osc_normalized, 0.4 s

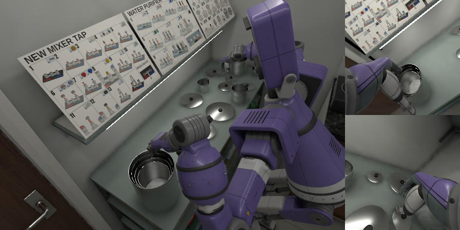R 555 -510 78, 5 -4 -100, 86 -50 6, 26, tips 15 26 124, 24 67 126, 6 67 125, -10 40 66. L 304 408 302, 0 0 -100, -100 0 0, 96, tips 15 12 123, 21 -106 124, 4 -106 125, -13 -107 122. Base. Camera -6 701 847, 52 -55 -65, -79 -60 -11

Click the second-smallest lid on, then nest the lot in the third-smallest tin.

[0.530, 0.285, -0.098, -0.005, -0.022, 0.074, 0.45, 0.000, 0.000, 0.000, 0.000, 0.000, 0.000, 0.000, 0.000, 0.000, 0.000, 0.000, 0.000, 0.000, 0.000, 0.000, 0.000, 0.000, 0.000, -1.00, 0.000, 0.000, 0.000, 0.000, 0.000, 0.000, 0.000, 0.000, 0.000, 0.000, 0.000, 0.000, 0.000, 0.000, 0.000]
